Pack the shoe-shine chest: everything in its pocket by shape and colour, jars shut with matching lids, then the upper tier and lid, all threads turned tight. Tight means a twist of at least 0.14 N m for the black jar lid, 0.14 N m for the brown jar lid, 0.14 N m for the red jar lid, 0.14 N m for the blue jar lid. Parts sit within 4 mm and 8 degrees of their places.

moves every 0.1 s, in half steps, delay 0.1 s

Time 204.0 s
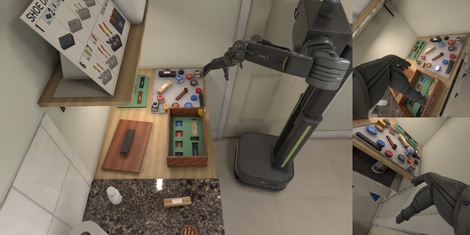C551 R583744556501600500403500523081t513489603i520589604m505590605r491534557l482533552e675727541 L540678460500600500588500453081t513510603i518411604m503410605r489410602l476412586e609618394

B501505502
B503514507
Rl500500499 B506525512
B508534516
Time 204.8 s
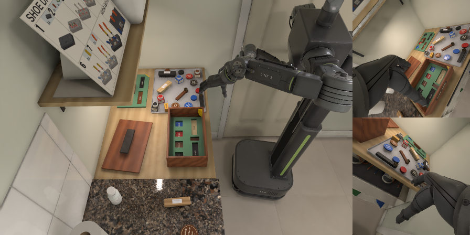C551 R570744528501600500401501516081t513489603i520589604m505590605r491534556l482533550e663727523 L533678429500600500592500460081t513510603i518411604m503410605r489410602l476412586e608619372

B512557527
B512557527
B512554526
B511550524
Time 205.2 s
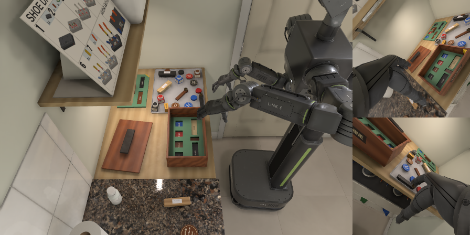C551 R558744497501600500400501508081t513489603i520589604m505590605r491534556l482533550e652727499 L530678395500600500595500467081t513510603i518411604m503410605r489410602l476412586e608619344

B509543521
B508536518
B506527513
B504517508
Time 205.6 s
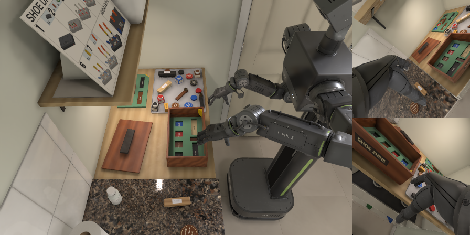C551 R550744474501600500400501502081t513489603i520589604m505590605r491534556l482533550e643727481 L528678370500600500596500473081t513510603i518411604m503410605r489410602l476412586e610618323

hold
hold
hold
hold
